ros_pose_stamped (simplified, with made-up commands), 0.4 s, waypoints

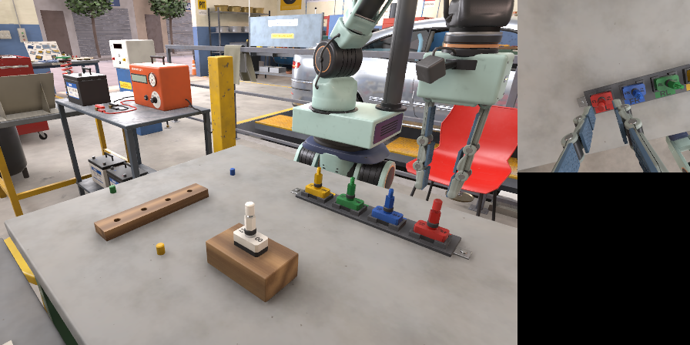R 397 406 994, 0 0 -100, 0 -100 0, 33. Base. Camera 917 512 1201, -67 -63 -39, -68 73 -1
pose: {position: {x: 0.3966, y: 0.4056, z: 0.9943}, orientation: {x: -1.000, y: -0.001, z: -0.001, w: 0.000}}
gripper: {position: 0.0326}
base: {forward: 0.0000, left: 0.0000, turn_left: 0.000}

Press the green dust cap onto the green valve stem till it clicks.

pose: {position: {x: 0.4363, y: 0.3333, z: 1.0243}, orientation: {x: -1.000, y: 0.003, z: 0.001, w: -0.002}}
base: {forward: -0.0004, left: 0.0001, turn_left: 0.000}
